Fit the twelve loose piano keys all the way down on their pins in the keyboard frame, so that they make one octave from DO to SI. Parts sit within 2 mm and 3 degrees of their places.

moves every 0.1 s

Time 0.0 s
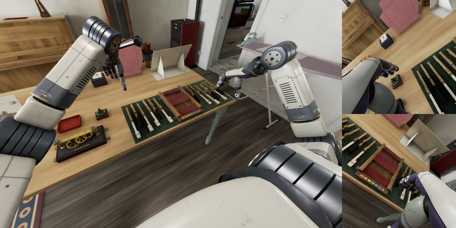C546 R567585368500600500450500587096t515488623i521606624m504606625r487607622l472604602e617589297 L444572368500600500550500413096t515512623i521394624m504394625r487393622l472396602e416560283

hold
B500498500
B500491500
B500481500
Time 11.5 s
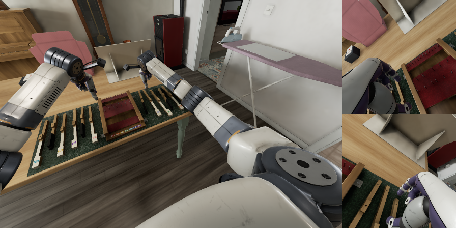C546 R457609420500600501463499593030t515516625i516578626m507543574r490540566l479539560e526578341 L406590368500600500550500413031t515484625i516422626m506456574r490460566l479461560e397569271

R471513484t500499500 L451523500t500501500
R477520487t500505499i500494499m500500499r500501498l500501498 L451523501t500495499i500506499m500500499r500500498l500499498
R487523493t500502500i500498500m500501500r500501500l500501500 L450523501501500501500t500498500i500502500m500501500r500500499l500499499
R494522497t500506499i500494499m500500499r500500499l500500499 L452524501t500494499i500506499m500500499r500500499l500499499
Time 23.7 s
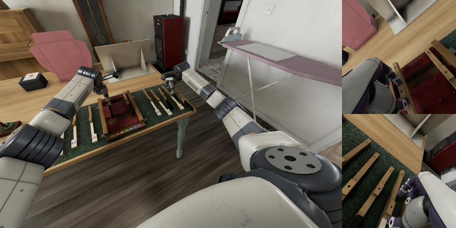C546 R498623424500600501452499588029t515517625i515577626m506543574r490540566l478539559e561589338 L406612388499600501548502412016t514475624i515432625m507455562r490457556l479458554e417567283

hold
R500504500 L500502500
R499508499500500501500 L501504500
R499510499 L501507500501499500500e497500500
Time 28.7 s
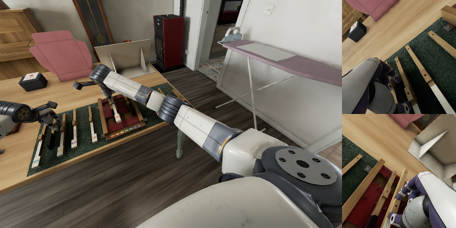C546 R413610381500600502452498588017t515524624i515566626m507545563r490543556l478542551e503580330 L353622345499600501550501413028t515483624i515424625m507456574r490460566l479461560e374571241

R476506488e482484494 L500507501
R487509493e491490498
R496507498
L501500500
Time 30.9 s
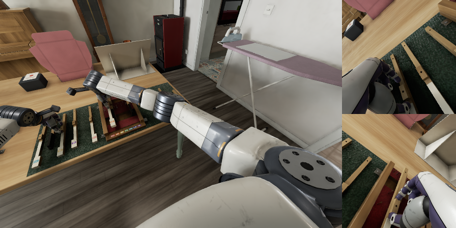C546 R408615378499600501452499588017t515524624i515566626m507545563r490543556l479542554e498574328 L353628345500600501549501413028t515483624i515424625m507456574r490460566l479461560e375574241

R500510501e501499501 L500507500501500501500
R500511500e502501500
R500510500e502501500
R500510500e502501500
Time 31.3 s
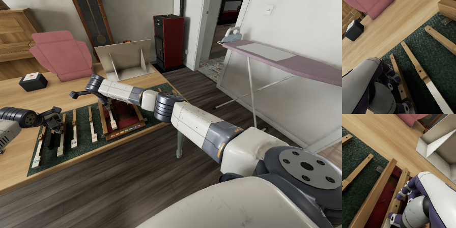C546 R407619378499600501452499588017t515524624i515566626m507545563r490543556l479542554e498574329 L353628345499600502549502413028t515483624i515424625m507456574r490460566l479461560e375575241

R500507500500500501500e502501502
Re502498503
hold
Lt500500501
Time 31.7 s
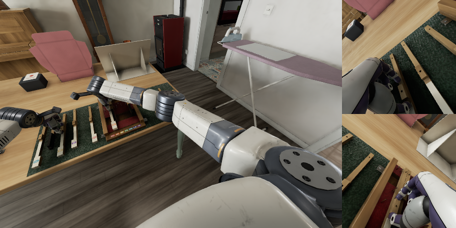C546 R407620378498600501453498588017t514524624i515566626m507545563r490543556l479542554e499574330 L353628345499600502549502413028t515483624i515424625m507456574r490460566l479461560e375575241

hold
hold
Rt500506499i501494499l500500501 L500503500t500488500i500512500
Rt499500500i500499500l500500501 Lt500487500
Rt500498500i500502500l501500500 Lt500496499i500504500
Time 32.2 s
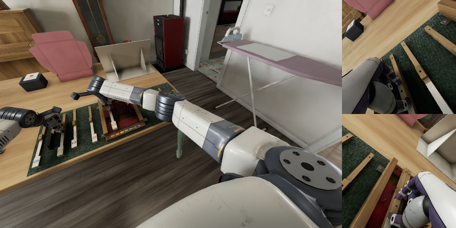C546 R407620378498600501453498588018t514523624i515567626m507545563r490544556l478542554e499574330 L353628345499600502549502413017t515476625i515431626m507456574r490460566l479461560e375574241

Rt500496500i500504500l500500499 Lt501493498i501505498m500500499r500500499l500500499
Rt500491500i500511500m500500502r500499502l500499501 Lt501490497i502509497m500500497r500500497l500500497
Rt501490500i501511499m500499507r500497504 Lt501489498i501510498
Rt501491500i500510499m500498507r500499505l501497503 Lm500500497r500500497
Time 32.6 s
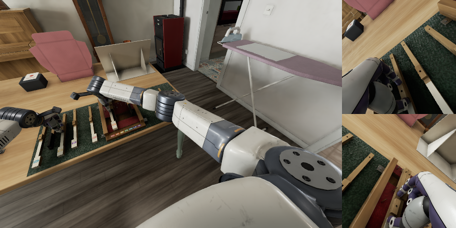C546 R407620378498600501453498588030t515515624i515577625m507544567r490541558l478541555e499574330 L353628345499600502549502413016t515475624i515432625m507456571r490460563l479461557e375575241

Rt501494500i500503500m500499507r500497505l501498503 Lm500500497r500500497l501499498
R501495501i500498500m499500505r500499506l501499503 L500496500m500500497l501499498
R504485502 L500485500m500500497r500500497l501499498
R515479507t500503500m500500502r500501503l500500502 L502469502m500500497r500500497l500500498
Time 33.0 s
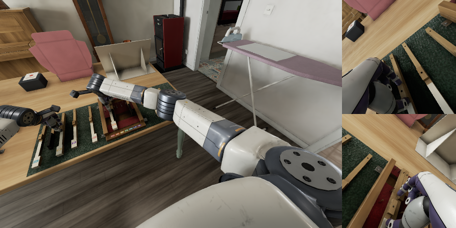C546 R409617379498600501452498588034t515511624i515577625m506544573r490540565l479539559e501573330 L354625345499600502549502413016t515475624i515432625m507456568r490460560l479460555e375574240

R533482514t500505500m500500501r500500502 L506455504
R547491521t500505500r500500501 L518455510m500500497r500499498l500500498
R553497523 L533468519e506485518
R552500523t500502500 L544484526e512491526
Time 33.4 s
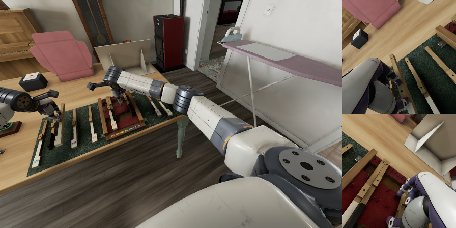C546 R427613387498600501453498588029t515516624i515577625m506544574r490540566l478539560e516574338 L362610350499600502549502413016t515475624i515432625m507456564r491459557l479460553e375568244

R553500523500499499500 L548494529m500499498r499499499l500499498e516495529
R553500523 L549498529e519498530
R553500523 L549500529e522499532
R552500523500499500500 L549500529r500498499e525499533
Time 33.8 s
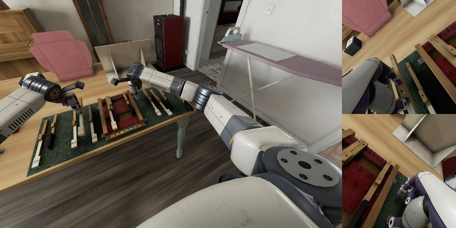C546 R449613396499600502452498588028t515517624i515577625m506544574r490540566l478539560e536576343 L382609362499600502549502413016t515475624i515432625m507455563r490459557l478459551e382566256

R552500523 L549500529e527498532
R552501523500499500500 L549500528
R552502523500499499500 L549500528
R546508520 L547501527
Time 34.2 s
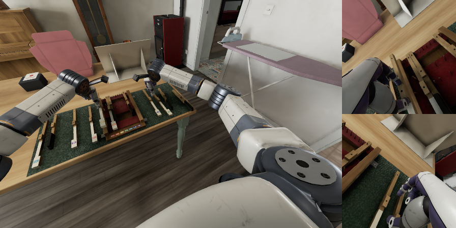C546 R470614406500600502450498587028t515517624i515577625m506544574r490540566l478539560e553576344 L402609374499600502549502413016t515475624i515432625m507455563r490457556l478459551e394566269

R536518515 L541502524499500500500
R523524510 L531506518
R510523505 L519509512
R501516501 L509510505
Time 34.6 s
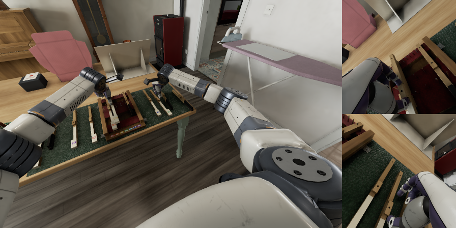C546 R478622409500600502450498587028t515517624i515577625m506544574r490540566l478539560e559579342 L413611381499600501549501413016t515475624i515432625m507455563r490457556l478459551e406566277

hold
R500501499500500500500 L500501500
hold
hold
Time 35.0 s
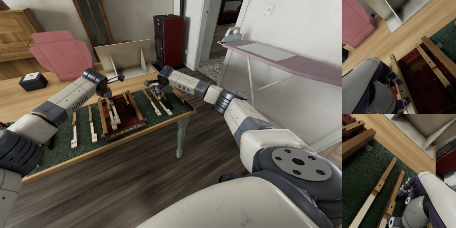C546 R478623409500600502450498587028t515517624i515577625m506544574r490540566l478539560e560580342 L414612381499600501549501413016t515475624i515432625m507455563r490457556l478459551e407567278

hold
hold
Ll501500502
L500500500
hold
Ll501500502
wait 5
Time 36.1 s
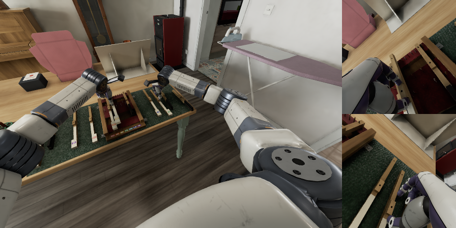C546 R478623409500600501450499587028t515517624i515577625m506544574r490540566l478539560e560580342 L414612381499600501549501413016t515475624i515432625m507455563r490457556l479459553e407567278

R500504501e500498501 L500501500500501499500
R500509501 L501503499501502499500
R500511501 L500506499e496500498
R499511499 L500508500
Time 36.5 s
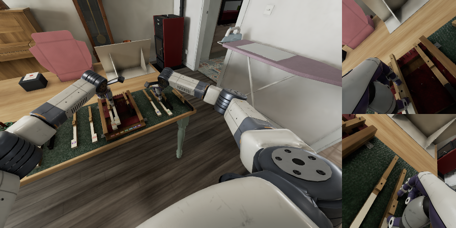C546 R478626410500600501450499587028t515517624i515577625m506544574r490540566l478539560e560580342 L414614381500600502547502412016t515475624i515432625m507455563r490457556l479459553e406567277

R500509499 L499509500
R500507500500500501500 L500511500
R500504500 L500511500
L500511500
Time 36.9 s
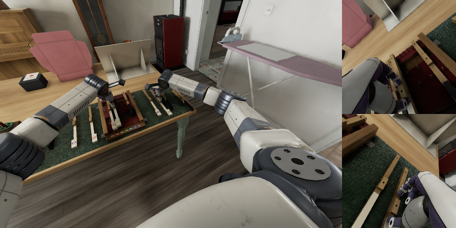C546 R477628410499600501450498587028t515517624i515577625m506544574r490540566l478539560e559581342 L414618381500600502547502412016t515475624i515432625m507455563r490457556l479459553e406569277

L500510500
L500507500
Rt500501500
hold
hold
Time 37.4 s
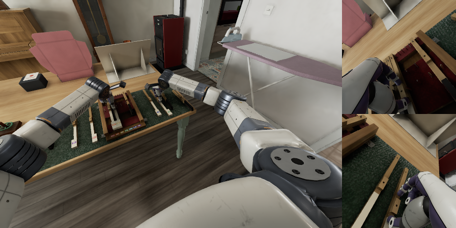C546 R477628409499600501450498587028t515517624i515577625m506544574r490540566l478539560e559581342 L414620381500600502547502412016t515474624i515432625m507455563r490457556l479459553e406570277

Rt500512500i500489500 Lt501495499i501505499l500500501
Lt500501500i500501500l500500501
R500503501501500500500t500512500i500489500 Lt500502500i500498500l501500500
Rt500502499i500498499 L500501501t500504500i500496500l500500499
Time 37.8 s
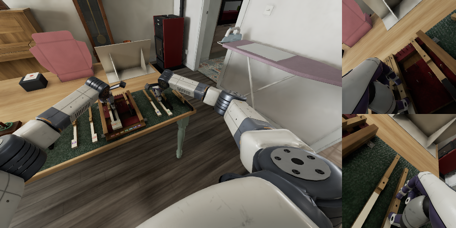C546 R477628410499600502450498587017t515524625i515568626m506544574r490540566l478539560e559581342 L414620381500600502547502412019t515476624i515430626m507455563r490457556l479459554e406570277

Rt501506498i501495498m500500498r500500498l501500498 Lt500508500i500492500m500501503r500501502l500501501
Rt501509498i501492498m500500497r500500497 Lm500501507r500500504l500502503
Rt501510498m500500497l501500497 Lt500507500i500496500m500501508r500501504l500501504
Rm500500497r500500497 Lm499501507r500503504
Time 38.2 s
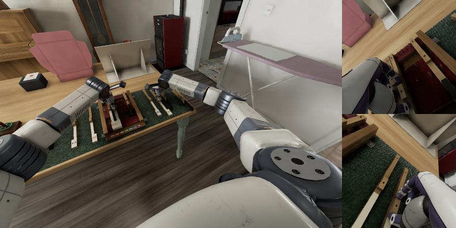C546 R477628410499600502450498587016t515524624i515567625m506544571r490540563l479539557e559582342 L414620381500600502547502412029t515483624i515423626m507456570r490458560l478460557e406570277

Rt501510498i501492498m500500497r500500497l501500497 Lm499500505r500502504
Rm500500497r500500497 Lr500501505l501500502
R501498500m500500497r500500497l500500498 L499495500
R501488500m500500497r500500497l500500498 L497485499i500501500m500500501r500500502
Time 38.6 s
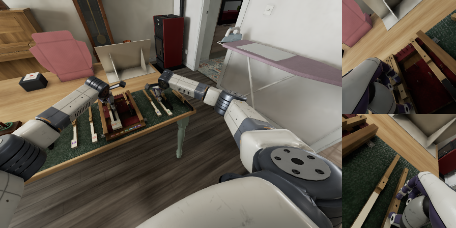C546 R478628409499600502450498587016t515524624i516567625m506544567r491540560l479539554e560581341 L414619381500600502547502412030t515485624i515423626m506457573r490460565l479460559e406570277

R499474500 L486479495t500499500r500500501l500501501
R497462499t501510498m500500497r500501498l500501498 L469483488t500498500
R490459495 L455490483
R477465490 L449496481e471498479
